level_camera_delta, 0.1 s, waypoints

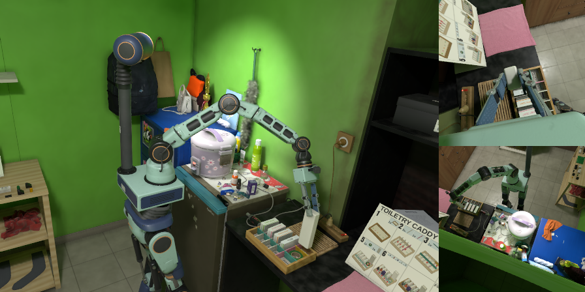R 451 739 1172, 22 86 -46, -83 -8 -55, 33. Base. Camera 920, 3 38 93, 100 -8 0

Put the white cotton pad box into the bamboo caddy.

R499506497499500501495 B500500500
